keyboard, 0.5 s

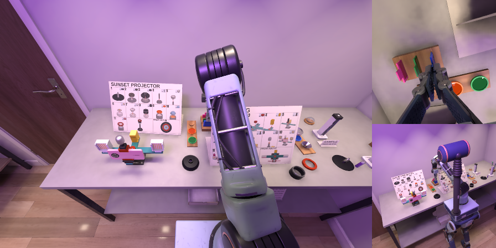R 132 598 629, 0 100 1, 1 1 -100, 2. Base. Head 0 46. Camera 694, 0 72 70, 100 0 0

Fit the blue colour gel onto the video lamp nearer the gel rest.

> a19 r101 s17 x2
